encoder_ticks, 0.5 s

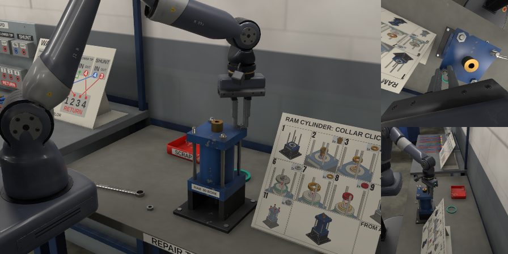R joints 40 38 72 -1 69 -79, 446 -326 249, -1 -1 -100, -64 77 0, 17. Torso joints 561. Base. Camera -527 -850 665, 77 53 -36, 57 -82 -2
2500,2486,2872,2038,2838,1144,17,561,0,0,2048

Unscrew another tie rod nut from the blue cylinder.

2499,2484,2873,2048,2835,438,12,561,0,0,2048
